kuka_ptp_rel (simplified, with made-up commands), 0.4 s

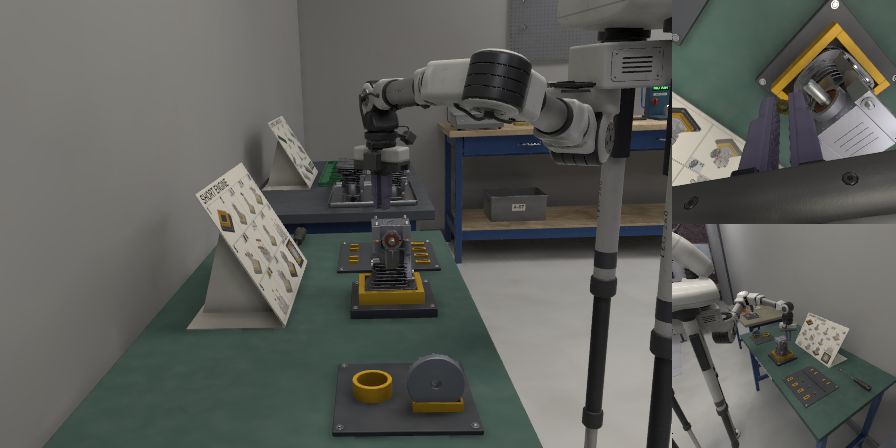R joints -56 109 85 123 72 83 -123, 631 -60 1016, 1 -1 -100, -82 57 -1, 9. Torso joints 668. Base. Camera 666 1247 1290, 5 -97 -23, -100 -4 -4

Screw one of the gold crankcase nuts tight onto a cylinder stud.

PTP_REL {A1 -5.82, A2 1.16, A3 -2.16, A4 -2.76, A5 -2.20, A6 2.28, A7 -24.30}
GRIP(7.0)
